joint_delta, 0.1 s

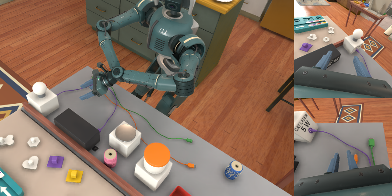R joints 82 -4 -105 81 -128 105 132, 494 -3 66, 50 -50 -71, -71 -70 -1, 25. L joints 110 49 -118 109 -135 36 69, 596 158 210, 77 -31 -56, -36 -93 1, 67. Torso joints 379. Base. Camera 810 986 1097, -40 -56 -73, -87 47 12

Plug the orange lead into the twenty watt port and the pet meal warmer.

R508461459485596528625501 L534622465590497494453499 T499 B500500500
